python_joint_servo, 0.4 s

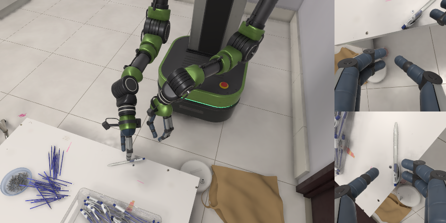R joints -1 14 78 44 -36 120, 703 -150 330, 45 11 -88, -72 -54 -43, 38, tips 0 -28 145, 12 27 147, -12 27 147. L joints -30 16 83 19 -68 91, 604 -65 340, 54 12 -84, -22 -94 -27, 14, tips 0 16 146, 12 -15 146, -12 -15 146. Torso joints 139. Camera 1013 84 1054, -59 -17 -79, -32 95 3
right.servo_j([-0.020, 0.242, 1.358, 0.773, -0.628, 2.092])
right.gripper.move(0.038)
right.move_thumb(0.000, -0.028, 0.145)
right.move_index(0.012, 0.027, 0.147)
right.move_middle(-0.012, 0.027, 0.147)
left.servo_j([-0.530, 0.280, 1.445, 0.335, -1.195, 1.581])
left.gripper.move(0.014)
left.move_thumb(0.000, 0.016, 0.146)
left.move_index(0.012, -0.015, 0.146)
left.move_middle(-0.012, -0.015, 0.146)
torso.move(0.139)

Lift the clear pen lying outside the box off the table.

right.servo_j([-0.020, 0.243, 1.360, 0.770, -0.630, 2.096])
right.gripper.move(0.039)
left.servo_j([-0.530, 0.279, 1.450, 0.334, -1.198, 1.583])
left.gripper.move(0.015)
torso.move(0.130)
